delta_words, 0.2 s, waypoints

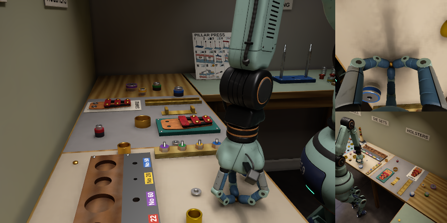R 146 380 497, 0 100 0, -86 1 51, 9, tips 0 -13 132, 11 6 132, -11 6 132. Base. Camera 379, 0 33 94, 100 0 0

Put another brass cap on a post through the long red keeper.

R down 1 close 9t500501499i496498498m504498498 B500500500
